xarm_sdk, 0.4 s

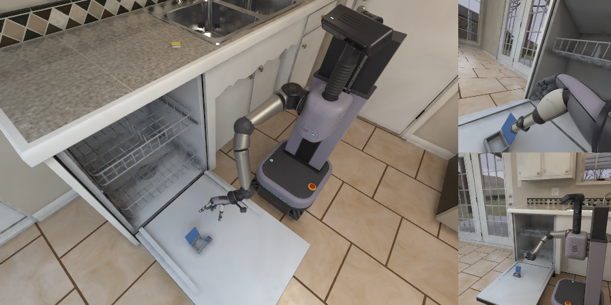R 648 -143 411, 71 0 -71, 41 -82 41, 61, tips 13 -11 103, 13 89 104, 5 36 62, -9 34 56. Camera 909 140 1361, -49 -38 -78, -65 76 4
arm.set_servo_cartesian([648.5, -142.9, 411.4, 150.0, -35.4, 45.0])
arm.set_gripper_position(640)
arm.move_thumb(12.9, -10.5, 103.2)
arm.move_index(12.8, 89.1, 103.8)
arm.move_middle(4.9, 36.4, 62.2)
arm.move_ring(-8.5, 33.9, 55.6)

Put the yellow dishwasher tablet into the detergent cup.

arm.set_servo_cartesian([648.7, -142.4, 455.7, 150.0, -35.4, 45.0])
arm.move_thumb(12.9, -10.5, 104.0)
arm.move_index(13.0, 88.6, 104.3)
arm.move_middle(4.8, 36.4, 62.9)
arm.move_ring(-8.5, 33.9, 55.5)
